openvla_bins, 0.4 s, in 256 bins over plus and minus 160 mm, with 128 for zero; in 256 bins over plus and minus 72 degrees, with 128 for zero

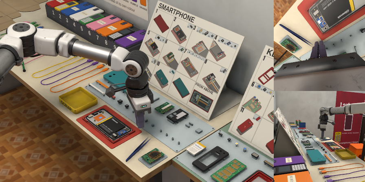R 10 104 1466, 6 82 57, -30 -53 80, 4. Camera 949, -5 -83 -56

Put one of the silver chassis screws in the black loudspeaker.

103 131 125 124 65 84 14
